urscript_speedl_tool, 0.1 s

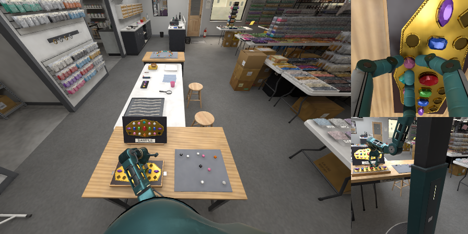R -207 785 334, 0 100 0, -46 0 -89, 23, tips 0 -20 152, 17 10 152, -16 10 152. Base. Head -19 45. Camera 833, 0 71 71, 100 0 0

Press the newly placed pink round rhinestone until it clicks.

speedl(in_tool([0.000, 0.000, -0.039, 0.00, 0.00, 0.00]), a=5)
rq_move(211)
set_thumb([0.000, 0.000, 0.000])
set_index([0.006, 0.013, 0.001])
set_middle([0.000, 0.000, 0.000])
set_base([0.000, 0.000, 0.00])
set_head([0.00, 0.00])
